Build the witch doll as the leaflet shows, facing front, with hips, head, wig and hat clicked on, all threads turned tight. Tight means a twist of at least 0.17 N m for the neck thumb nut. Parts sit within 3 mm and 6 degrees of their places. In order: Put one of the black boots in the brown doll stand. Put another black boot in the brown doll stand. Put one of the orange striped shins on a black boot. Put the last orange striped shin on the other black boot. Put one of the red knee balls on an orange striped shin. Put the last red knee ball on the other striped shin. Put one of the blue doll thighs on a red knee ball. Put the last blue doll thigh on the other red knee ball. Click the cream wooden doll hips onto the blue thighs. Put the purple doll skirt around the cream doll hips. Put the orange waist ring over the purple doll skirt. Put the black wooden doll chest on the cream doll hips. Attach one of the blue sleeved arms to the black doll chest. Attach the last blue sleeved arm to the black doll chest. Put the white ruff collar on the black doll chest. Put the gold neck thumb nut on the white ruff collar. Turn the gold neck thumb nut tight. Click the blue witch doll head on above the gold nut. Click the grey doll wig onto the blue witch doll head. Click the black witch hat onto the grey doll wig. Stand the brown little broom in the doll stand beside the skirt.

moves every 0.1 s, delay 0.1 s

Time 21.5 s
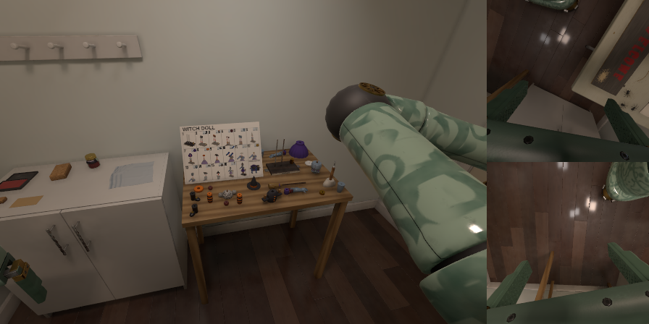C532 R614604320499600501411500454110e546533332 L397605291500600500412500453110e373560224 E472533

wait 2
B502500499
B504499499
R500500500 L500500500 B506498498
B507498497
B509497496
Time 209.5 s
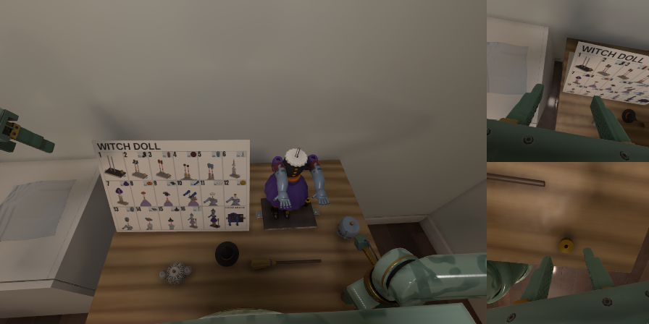C552 R568660266500600500592500538044e630566259 L395581320502594534600500496068e362545239 E497552

R499524500
R500522500
R500518499
R499510500
hold
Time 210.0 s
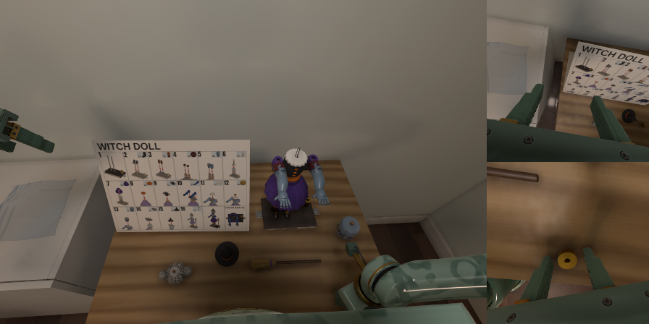C552 R567671266500600499592500538044e626572261 L395581320502594534600500496068e362545238 E497552

hold
R501499500500500500460
R501499500500500500460
R500500499500500500470
hold
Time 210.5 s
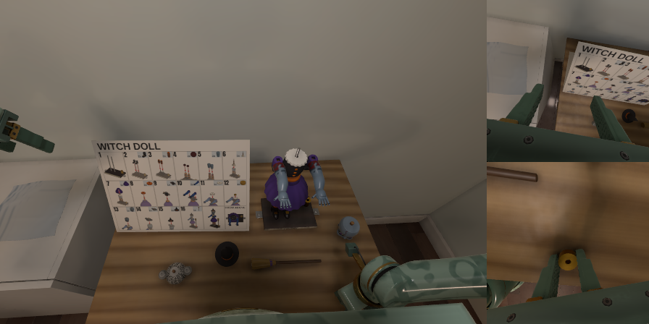C552 R567671266500600500592500538025e626573261 L395581320502594534600500496068e362545238 E497552

hold
R500500500
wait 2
R500486501
R499471504
R498457513500501500500
R496449523500502500500
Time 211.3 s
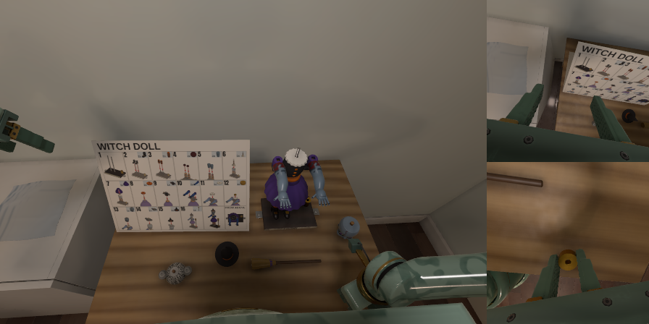C552 R567663267500600500592500538025e627570260 L395581320502594534600500496068e362545238 E497552

R495444532500503500500
R494444535500503500500
R494445536500503500500
R494444537500504500500
R494443537500504500500e498476515
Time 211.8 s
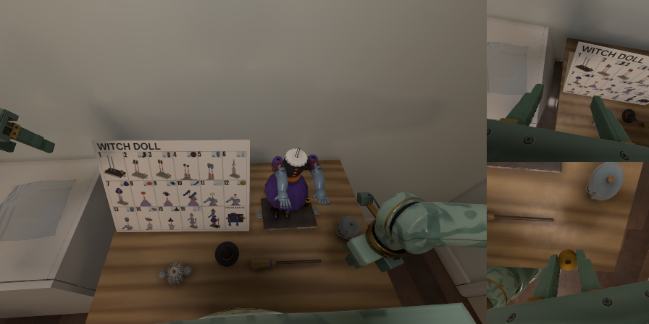C552 R565635284500600500594500534025e631557262 L395581320502594534600500496068e362545238 E497552

R494444537500503500500e496477517
R494443537500503500500e495476518
R494444537499503501500
R490445538500503501500
R483449538500503500500
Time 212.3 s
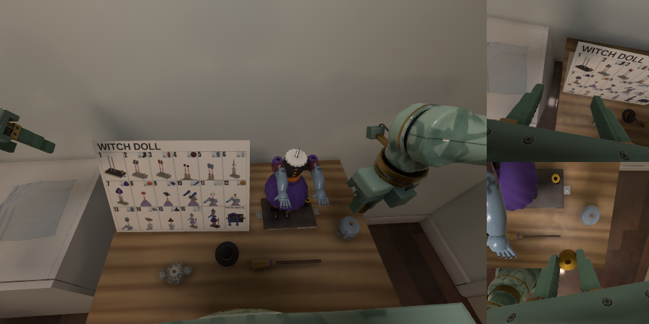C552 R562606302499600500596501529025e629546271 L395582320502594534600500496068e362545238 E497552

R470457537500503500500
R457467535500503500500
R448480530500503500500
R447491524
R456498516501502500500
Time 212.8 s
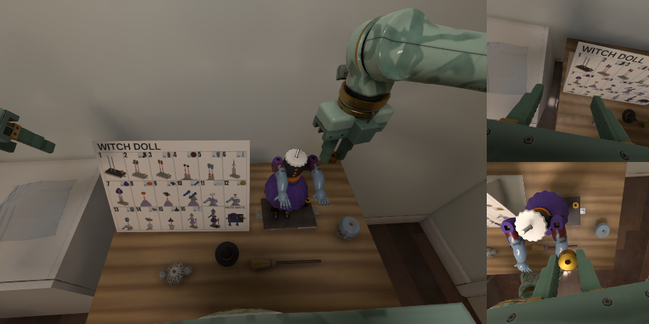C552 R543589320500600499597500523025e613536291 L395582320502594534600500496068e362545238 E497552

R468500511
R483500506
hold
R500500499
hold
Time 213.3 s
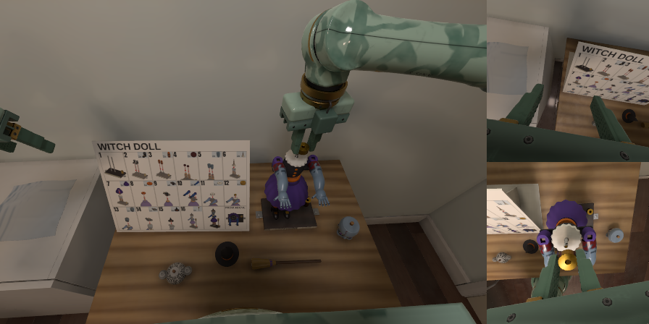C552 R531589324500600500598500522025e600535301 L395582320502594534600500496068e362545238 E497552

hold
hold
R499500506
R498501512
R498503510
R499506504
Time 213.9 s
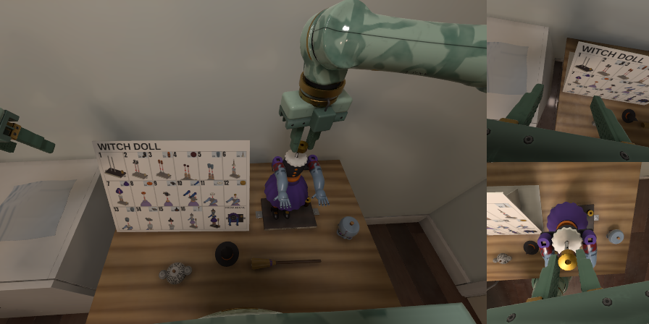C552 R531589326500600500598500522025e599536301 L395582320502594534600500496068e362545239 E497552

R500507500
R501507499
R501505500
R500502500
hold
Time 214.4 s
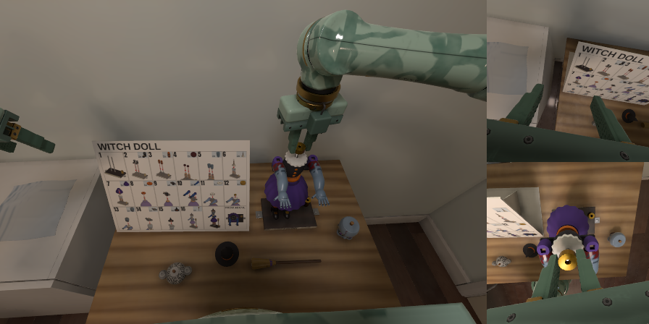C552 R530592328500600500598500522025e599538301 L395582320502594534600500496068e362545238 E497552

hold
hold
R500506500
R500513499
R501514499
R501510499
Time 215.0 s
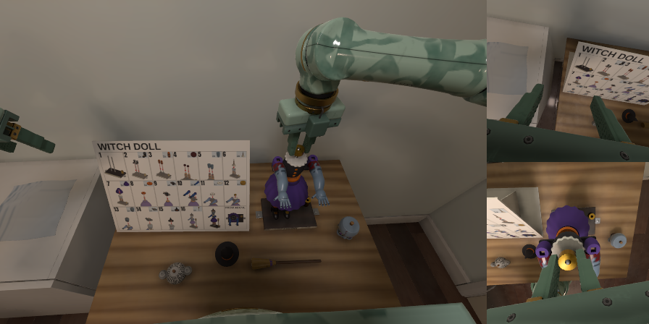C552 R530595328500600500598500522025e599540302 L395582320502594534600500496068e362545238 E497552

R500505499
hold
hold
hold
R501503500500524500500
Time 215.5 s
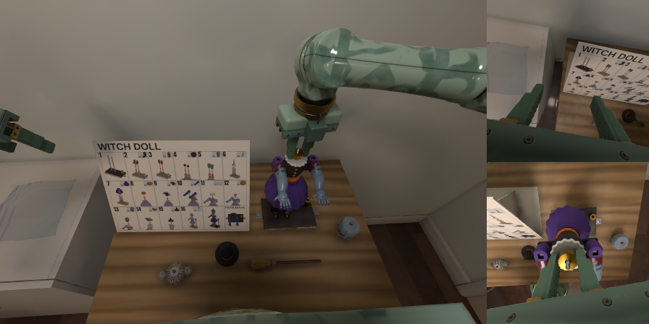C552 R530597328500600500598500522025e599541302 L395582320502594534600500496068e362545239 E497552

R501502500500549500500
R501502500500560500500
R501502500500560500500
R501502500500561500500e497480500
R501502500500561500500
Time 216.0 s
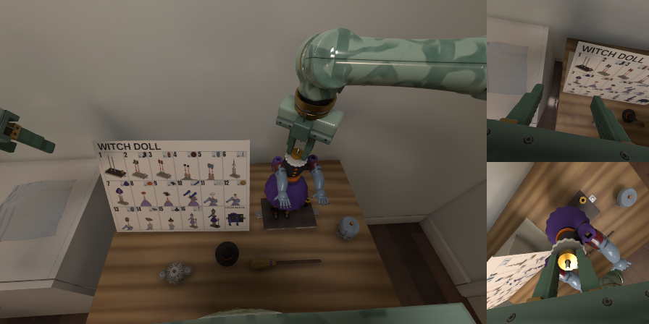C552 R530597328499600500580501440025e599536302 L395582320502594534600500496068e362545239 E497552

R501502500500561500500
R500502500499562500500
R500502500499561500500
R500502500500561500500
R500501500500561500500
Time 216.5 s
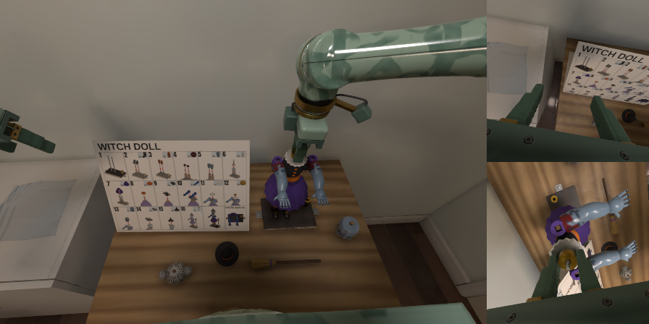C552 R530597328499600500494500400025e597526301 L395582320502594534600500496068e362545239 E497552

R500501500499561500500
R500501500499561500500
R500501500500561500500
R499501500500561500500
R499501500500561500500e488479498
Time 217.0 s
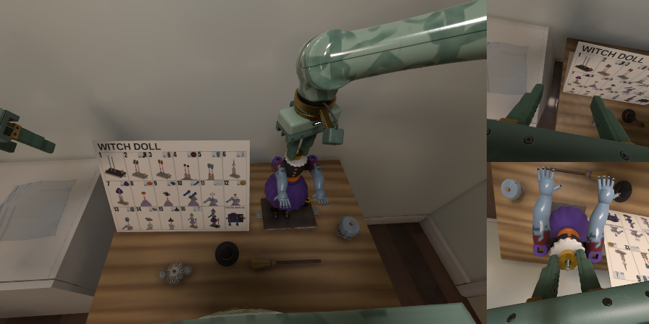C552 R531597327500600500409500459025e594518301 L395582320502594534600500496068e362545239 E497552

R499501501500561500500e489482498
R499501501500561500500e493490499
R500501501500561501500e497498500
R499501501500560501500
R499501501500560500500
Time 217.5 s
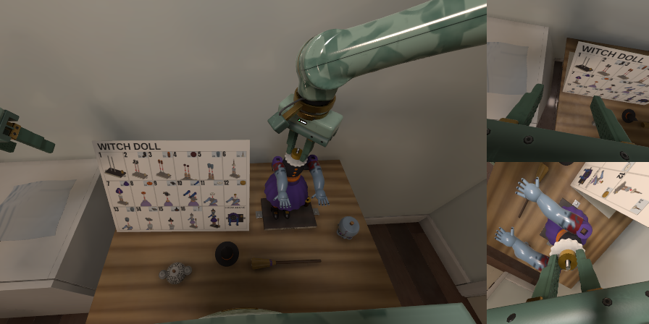C552 R531597327500600500430500571025e590511300 L395581320502594534600500496068e362545239 E497552

R499501501500556500500
R499500501500536500500
R499500501500514500500
hold
hold
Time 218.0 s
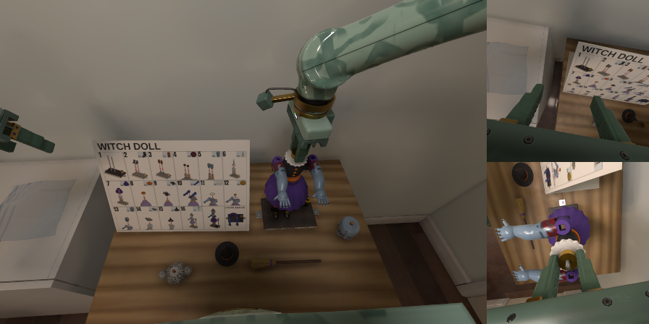C552 R530597327501600499487501599025e585504299 L395581320502594534600500496068e362545239 E497552

hold
R500500500501500501510
R500499500
R500497500
R500496500500496500500
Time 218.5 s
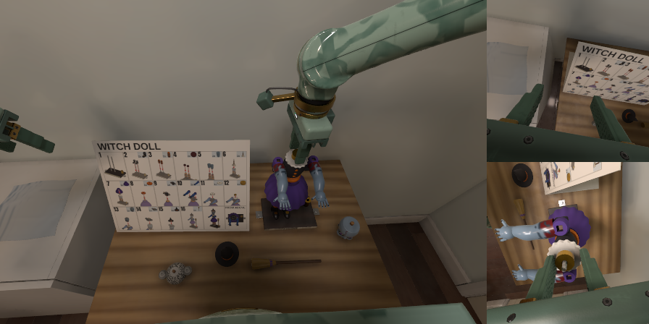C552 R530597327500600500487500599035e585504299 L395581320502594534600500496068e362545238 E497552

R500497499500476500500
R501499499500455500500
R501500499500444500500
R501500500500442500500
R500500500500442500500
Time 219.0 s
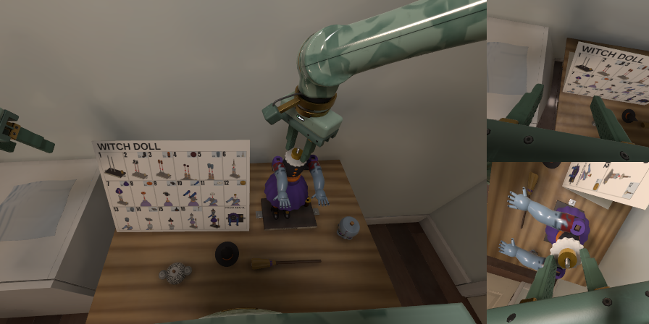C552 R530596327500600500438500579035e589509299 L395581320502594534600500496068e362545238 E497552

R500500500500442500500
R501501499500443500500
R501501499500443500500
R500500499500442500500
R500500500500442500500
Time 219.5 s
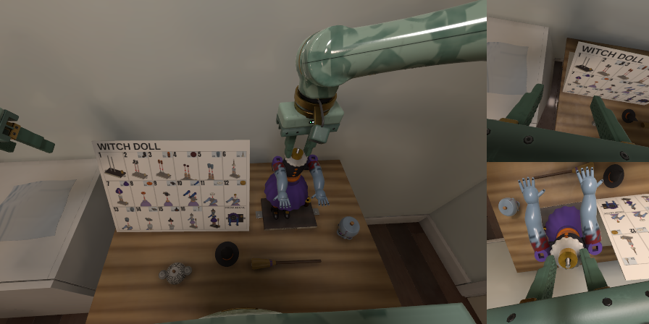C552 R530596327500600500403500476035e594519301 L395581320502594534600500496068e362545238 E497552

R500500500500442500500
R501500499500442500500
R501500499500442500500
R500500499500442500500
R500500500500442501500
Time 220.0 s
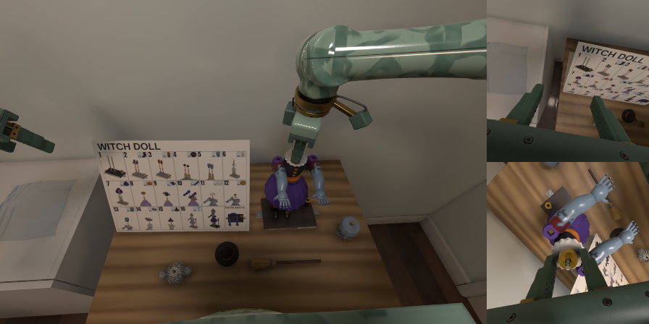C552 R531596327500600500473500404035e597528301 L395581320502594534600500496068e362545238 E497552

R500500500500442501500
R500500499500443500500
R500500499501442500500
R500500499500442500500
R500500500500442500500
